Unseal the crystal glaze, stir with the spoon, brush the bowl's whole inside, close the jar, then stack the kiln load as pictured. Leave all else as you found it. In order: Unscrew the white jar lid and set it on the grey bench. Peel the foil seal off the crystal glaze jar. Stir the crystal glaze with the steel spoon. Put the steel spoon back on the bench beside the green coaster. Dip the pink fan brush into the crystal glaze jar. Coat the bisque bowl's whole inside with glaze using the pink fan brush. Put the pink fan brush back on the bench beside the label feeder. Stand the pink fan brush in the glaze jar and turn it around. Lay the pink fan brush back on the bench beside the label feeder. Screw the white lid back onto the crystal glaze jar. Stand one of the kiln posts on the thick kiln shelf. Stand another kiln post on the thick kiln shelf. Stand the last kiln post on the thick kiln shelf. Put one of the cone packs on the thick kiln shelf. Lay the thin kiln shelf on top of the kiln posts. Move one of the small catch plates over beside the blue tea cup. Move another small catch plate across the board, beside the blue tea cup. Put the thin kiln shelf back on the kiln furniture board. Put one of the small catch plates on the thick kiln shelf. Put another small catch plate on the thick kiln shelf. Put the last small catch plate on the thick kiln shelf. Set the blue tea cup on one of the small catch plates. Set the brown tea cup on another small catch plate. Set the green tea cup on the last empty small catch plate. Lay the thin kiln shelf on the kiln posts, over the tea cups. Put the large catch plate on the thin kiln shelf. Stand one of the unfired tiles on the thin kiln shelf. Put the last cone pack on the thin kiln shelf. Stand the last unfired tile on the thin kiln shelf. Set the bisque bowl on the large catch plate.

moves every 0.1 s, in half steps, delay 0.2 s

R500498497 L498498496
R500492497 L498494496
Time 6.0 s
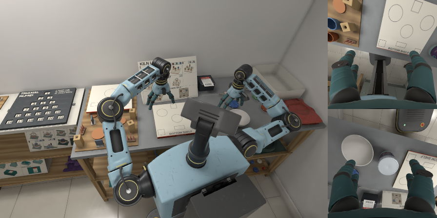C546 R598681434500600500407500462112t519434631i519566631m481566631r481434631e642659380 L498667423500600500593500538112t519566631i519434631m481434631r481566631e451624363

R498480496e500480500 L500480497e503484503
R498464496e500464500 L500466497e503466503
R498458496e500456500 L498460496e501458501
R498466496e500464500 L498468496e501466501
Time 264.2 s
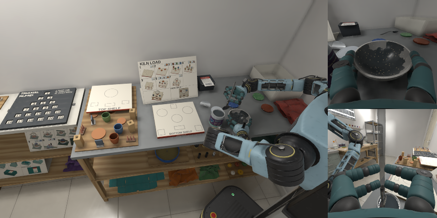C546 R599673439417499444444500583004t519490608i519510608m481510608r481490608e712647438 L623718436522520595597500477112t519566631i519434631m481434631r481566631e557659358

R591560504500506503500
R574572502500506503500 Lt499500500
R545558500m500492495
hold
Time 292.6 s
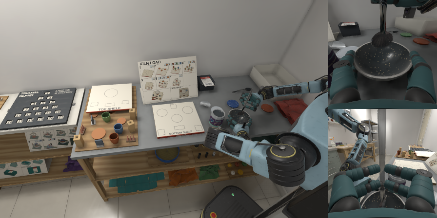C546 R621686440414499450450500586004t519490608i519510608m481510608r481490608e721643433 L623718436522520595597500477112t519566631i519434631m481434631r481566631e557659358

Li500501500
hold
hold
hold
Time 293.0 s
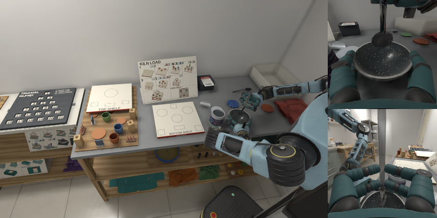C546 R621686440414499450450500586004t519490608i519510608m481510608r481490608e721643433 L623718436522520595597500477112t519566631i519434631m481434631r481566631e557659358

hold
hold
hold
Li500501501
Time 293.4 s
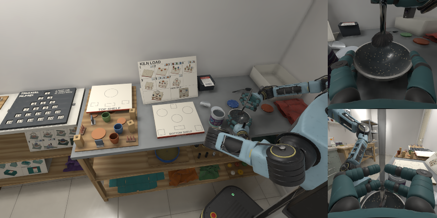C546 R621686440414499450450500586004t519490608i519510608m481510608r481490608e721643433 L623718436522521595597500477112t519566631i519434631m481434631r481566631e557659358

hold
hold
hold
hold
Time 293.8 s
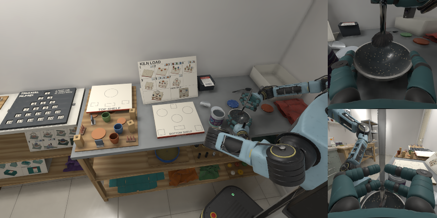C546 R621686440414499450450500586004t519490608i519510608m481510608r481490608e721643433 L623718436522521595597500477112t519566631i519434631m481434631r481566631e557659358

hold
hold
hold
hold
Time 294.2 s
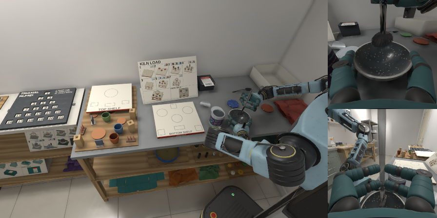C546 R621686440414499450450500586004t519490608i519510608m481510608r481490608e721643433 L623718436522520595597500477112t519566631i519434631m481434631r481566631e557659358

hold
hold
hold
hold
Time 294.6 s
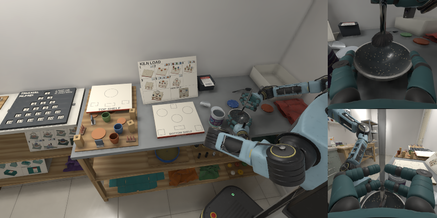C546 R621686440414499450450500586004t519490608i519510608m481510608r481490608e721643433 L623718436522520595597500477112t519566631i519434631m481434631r481566631e557659358

hold
hold
hold
hold
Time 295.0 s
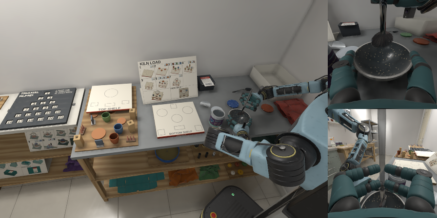C546 R621686440414499450450500586004t519490608i519510608m481510608r481490608e721643433 L623718436522520595597500477112t519566631i519434631m481434631r481566631e557659358

hold
hold
hold
hold
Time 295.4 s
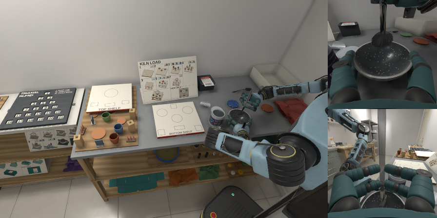C546 R621686440414499450450500586004t519490608i519510608m481510608r481490608e721643433 L623718436522520595597500477112t519566631i519434631m481434631r481566631e557659358

hold
Li500502500
hold
hold
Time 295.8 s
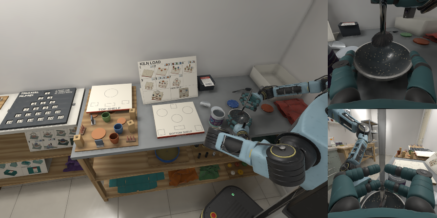C546 R621686440414499450450500586004t519490608i519510608m481510608r481490608e721643433 L623718436522520595597500477112t519566631i519434631m481434631r481566631e557659358

Li500501500
Ri500491493r500508495
Lt500499500
hold
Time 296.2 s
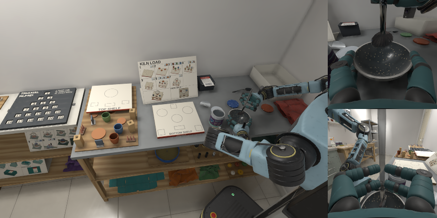C546 R621686440414499450450500586004t519490608i519510608m481510608r481490608e721643433 L623718436522521595597500477112t519566631i519434631m481434631r481566631e557659358

Li500501501
hold
Lt499500500
hold
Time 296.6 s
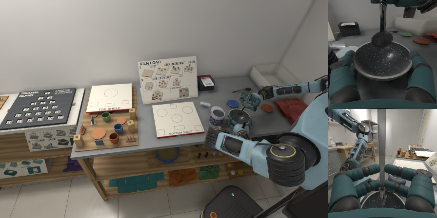C546 R621686440414499450450500586004t519490608i519510608m481510608r481490608e721643433 L623718436522521595597500477112t519566631i519434631m481434631r481566631e557659358

hold
Lt498500501
Re502514491
Re505526483
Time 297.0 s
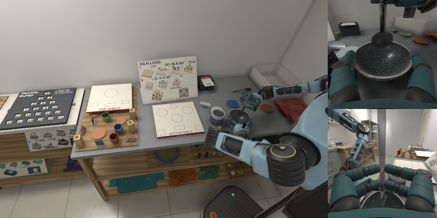C546 R621686440414499450450500586004t519490608i519510608m481510608r481490608e721643433 L623718436522521595597500477112t519566631i519434631m481434631r481566631e557659358

Re507534477
Re506536476
Re504540471 Lt499498500i500502501m500501500r500499500
R499488507507512501500 L498492493t500495499i500505500m500505500r500495500
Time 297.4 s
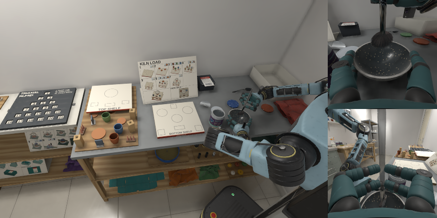C546 R621686440414499450450500586004t519490608i519510608m481510608r481490608e723648429 L623718436522520595597500477112t519566632i519434631m481434631r481566631e557659358

R497470521517530502500e534474480 L496476486
R496460534526546501500 L494458476t500496500m500505500r500495500
R495460536528552501500 L492448464t500496500i500504500m500504500r500498500
R494468537528552498500 L489446455t500496501i500504502m500505502r500494502
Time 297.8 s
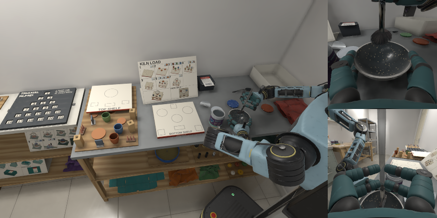C546 R621683443409501460460494591004t519490608i519510608m481510608r481490608e728645425 L623716435522521595597500477107t519562631i519438631m481438631r481562631e554657358

R491480537528552493500 L486446450t500494502i500508503m500508503r500491503
R490488542526552489500 L480446450503502500500t500494501i500509502m500510502r500489502
R491494543526554486500 L472446453503504500500t500494501i500509501m500509501r500490501
R493498547524554482500 L460448464504508498500t500503499i500497498m500496498r500504498e446450479
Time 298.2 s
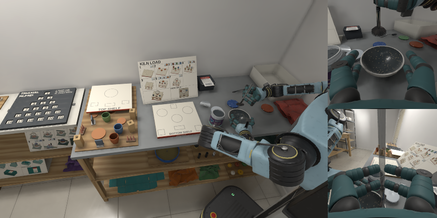C546 R619678453401509496493476597004t519490608i519510608m481510608r481490608e733637422 L620705426523521595597500477094t519555633i519445634m481446633r481554633e546652356

R493500547523554477500 L445452478505514497500t500500499i500500499m500500499r500499499
R490504550520552472500 L433458491505518497500t500505499i500493498m500493498r500508498
R489508552517550469500 L426464501505518497500r500505499
R486512555514546464500e471536517 L425468506505520497500t500503499e441464437
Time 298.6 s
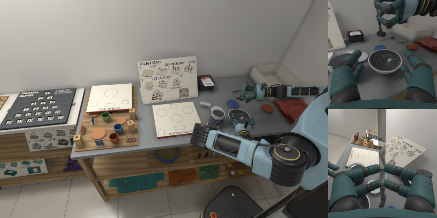C546 R618678463407520529520461590004t519490608i519510608m481510608r481490608e735644415 L612697421530519594595500470093t519555632i519446632m481446632r481553632e536642351

R487514556509544460500e461522543 L424468507507520498500i500498499e446482417
R486514557503540455500e450512562 L424466507507520498500e451496408
R486516560499536450500 L422468506507520498500e461494414
R488520562494530446500 L422470506505520497500
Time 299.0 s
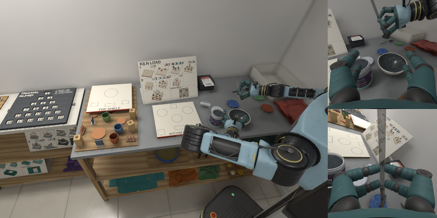C546 R616681474425538555532449580004t519490608i519510608m481510608r481490608e729650421 L598691423541515590591499458100t519558631i519442631m481443631r481558631e526637337

R488522562488524444500 L421470507505520497500
R486522560484518443500 L423470509507520498500
R483522560478512443500 L425470508507520498500e489458488
R483522560474506445500 L442476505504516498500e494470495
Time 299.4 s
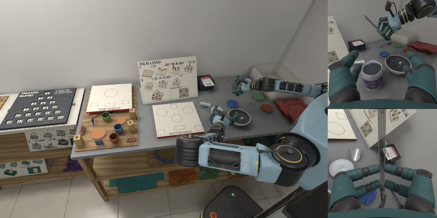C546 R614686485449559563529443577004t519490608i519510608m481510608r481490608e714656431 L586686424551512585586499449100t519558631i519442631m481442631r481558631e521632328

R485522559472500448500 L467486500501510499500e497484497
R485522559467496449500
R486522557466492451500
R488522559463488454500
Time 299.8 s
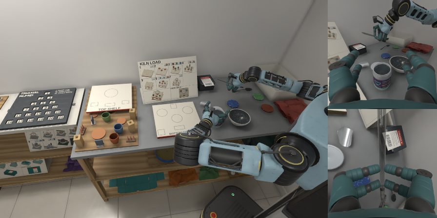C546 R612692498478584550510451587004t519490608i519510608m481510608r481490608e693657440 L577682425559510580581500441100t519558631i519442631m481442631r481558631e520628327

R488522559464484457500 L503498497
R491514543470486468500
R495506520
hold
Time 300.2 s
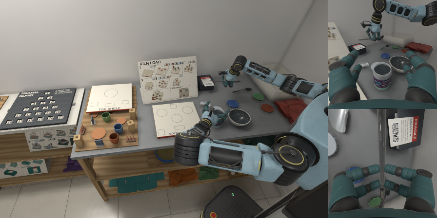C546 R610696507498595530493470595004t519490608i519510608m481510608r481490608e671650445 L577682425559509580581500441100t519558631i519442631m481442631r481558631e520628327

R504498498501500499500
hold
hold
hold
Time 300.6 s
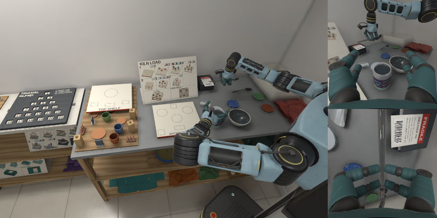C546 R610696508502597526490474596004t519490608i519510608m481510608r481490608e668649445 L577682425559509580581500441100t519558631i519442631m481442631r481558631e520628327

R499504499 L501504499
R500516497e496516499 L501516499e502518504
R503534497e496534499 L503534497e500536503
R503550497e496548499 L503550497e502550504
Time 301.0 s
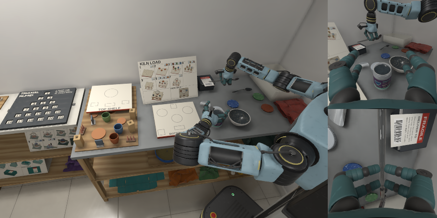C546 R610697509502597526490474596004t519490608i519510608m481510608r481490608e668649445 L577682425559509580581500441100t519558631i519442631m481442631r481558631e521629327

R501558499e496550499 L501558499e503556505
R501556499e496550499 L501556499e503554505
R501550499e496550499 L500552497e502552504
R503548497e496550499 L500550497e500550503
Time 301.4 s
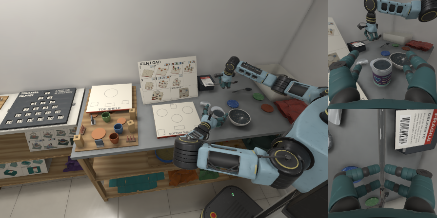C546 R610706509502597526490474596004t519490608i519510608m481510608r481490608e668658445 L577692425559509580581500441100t519558631i519442631m481442631r481558631e521638327

R501546496e496548499 L500546497e500550503
R500540497e496544502 L501538499e500544500
R501524499e496534502 L501524499e499532499
R501510499
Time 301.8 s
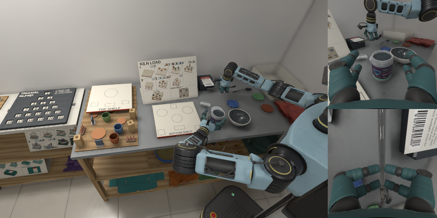C546 R610716509502597526490474596004t519490608i519510608m481510608r481490608e668667445 L577702425559509580581500441100t519558631i519442631m481442631r481558631e521647327

hold
hold
hold
hold
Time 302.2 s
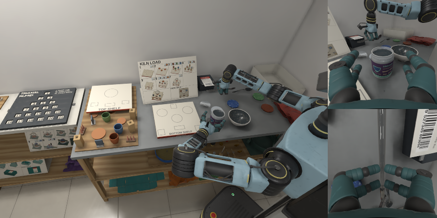C546 R610718509502597526490474596004t519490608i519510608m481510608r481490608e668670445 L577703425559509580581500441100t519558631i519442631m481442631r481558631e520649327

hold
hold
hold
R501516501
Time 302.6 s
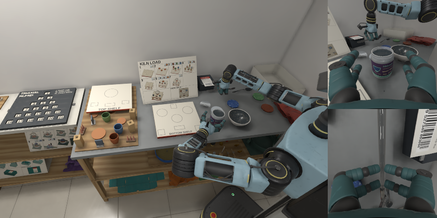C546 R610718509502597526490474596004t519490608i519510608m481510608r481490608e668670445 L577703425559509580581500441100t519558631i519442631m481442631r481558631e520649327

R500534506
R499546507
R499546507
R500540506
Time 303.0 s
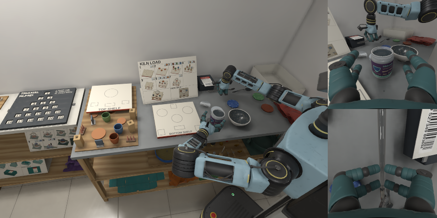C546 R610722510502597526490474596004t519490608i519510608m481510608r481490608e666671444 L577703425559509580581500441100t519558631i519442631m481442631r481558631e520649327

R502532504
R502524504
R502518504
R501510501
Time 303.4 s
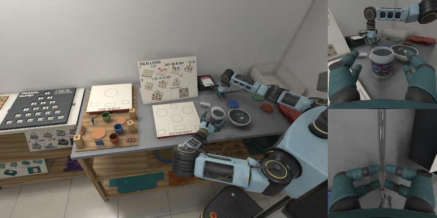C546 R609730511502597526490474596004t519490608i519510608m481510608r481490608e663672443 L577703425559509580581500441100t519558631i519442631m481442631r481558631e520649327

R501504499
hold
hold
hold
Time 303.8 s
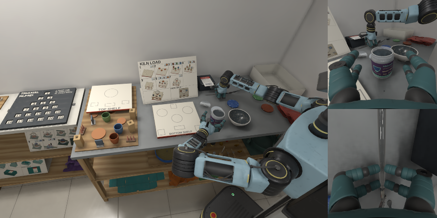C546 R609731512502597526490474596004t519490608i519510608m481510608r481490608e663672443 L577703425559509580581500441100t519558631i519442631m481442631r481558631e520649327

Ri500492494r500509494
Rt500503498i500496497m500496497r500504497
Rt500499500i500499500m500499500r500499500
Rt500498500i500502500m500502500r500498500
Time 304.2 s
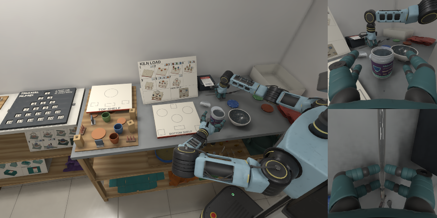C546 R609731512502597526490474596004t519490608i519510608m481510608r481490608e663672443 L577703425559509580581500441100t519558631i519442631m481442631r481558631e520649327

Rt500496500i500504500m500504500r500496500
Rt500493500i500508500m500508500r500493500
Rt500493500i500508500m500508500r500493500
Rt500496500i500505500m500505500
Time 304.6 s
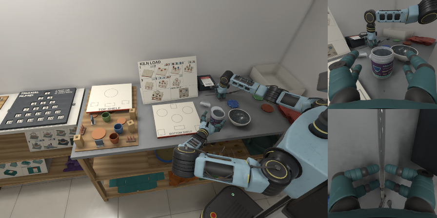C546 R609731512502597526490474596010t519486608i519513609m481513608r481487608e663672443 L577703425559509580581500441100t519558631i519442631m481442631r481558631e520649327

Rr500498500
R501492496
R501480496
R501460493
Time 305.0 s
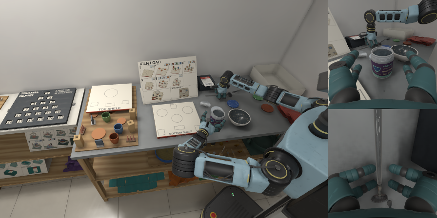C546 R609731512502597526490474596022t519481609i519519609m481519609r481481609e663672443 L577703425559509580581500441100t519558631i519442631m481442631r481558631e520649327

R502438486t500500501m500500501
R500422479
R500416476
R500430479
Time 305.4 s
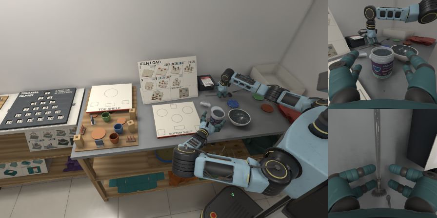C546 R609721510501596526490474596022t519481609i519519609m481519609r481481609e666671444 L577703425559509580581500441100t519558631i519442631m481442631r481558631e520649327

R501458487
hold
hold
hold
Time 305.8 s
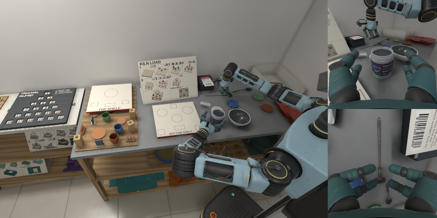C546 R609712507502596526490474596022t519481609i519519609m481519609r481481609e668669445 L577703425559509580581500441100t519558631i519442631m481442631r481558631e520649327

hold
hold
R503498497
hold
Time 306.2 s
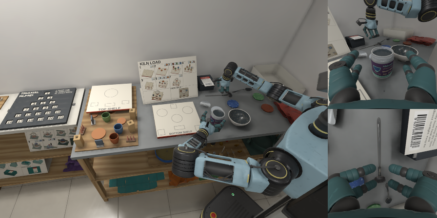C546 R609712508502597526490474596022t519481609i519519609m481519609r481481609e668669445 L577703425559509580581500441100t519558631i519442631m481442631r481558631e520649327

R503498497
hold
hold
hold
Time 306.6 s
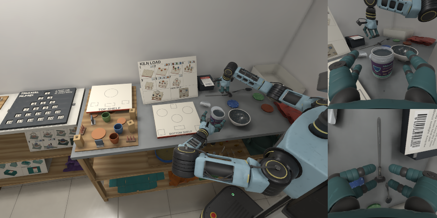C546 R609712507502597526490474596022t519481609i519519609m481519609r481481609e668669445 L577703425559509580581500441100t519558631i519442631m481442631r481558631e520649327

hold
hold
R503498497
R507498498 L503500500 B500500502
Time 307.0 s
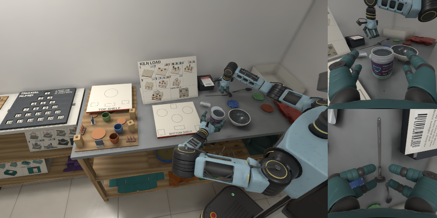C546 R609712507502597526490474596022t519481609i519519609m481519609r481481609e668669445 L577703425559509580581500441100t519558631i519442631m481442631r481558631e520649327

R513498501500502500500 L506500503500502500500 B500500504
R520498502500504500500 L512498505500504500500 B500500507
R528498501500506500500 L516498509500506500500 B500500510
R537498504500506500500e529498504 L519498512500506500500 B500500513
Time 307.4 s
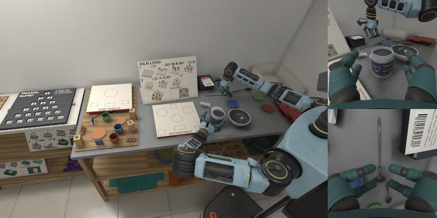C546 R609712507502597526490474596022t519481609i519519609m481519609r481481609e668669446 L577703425559509580581500441100t519558631i519442631m481442631r481558631e521649327

R546500506500506500500 L525498514500506500500 B500500516
R550500507500508500500 L528498517500508500500 B500500518
R556498507500510500500 L529500518500508500500 B500500519
R560498508500510500500 L531500520500510500500 B500500521
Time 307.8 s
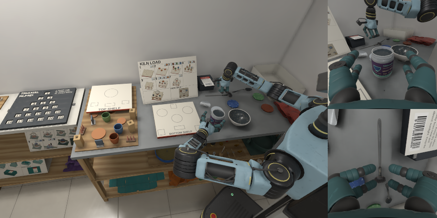C546 R608712507502596526489474596022t519481609i519519609m481519609r481481609e669670448 L577703425558509581581500441100t519558631i519442631m481442631r481558631e522649325

R564498509500510500500 L532500521500510500500 B500500522
R564498509500510500500 L535498521501510501500 B500500522
R564498509500510500500 L534498522500510500500 B500500522
R564500509500512500500 L534498522500510500500 B500500522
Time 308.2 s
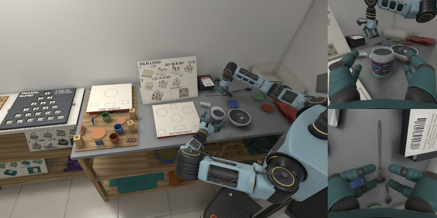C546 R608712507501596527489474596022t519481609i519519609m481519609r481481609e670670450 L576703425559509581581500441100t519558631i519442631m481442631r481558631e525650324

R564498509500512500500 L532498521500510500500 B500500522
R560498508499510499500 L531498520500510500500 B500500521
R556498507499508499500 L529500518500508500500 B500500519
R550500507500508500500 L526500516500508500500 B500500517
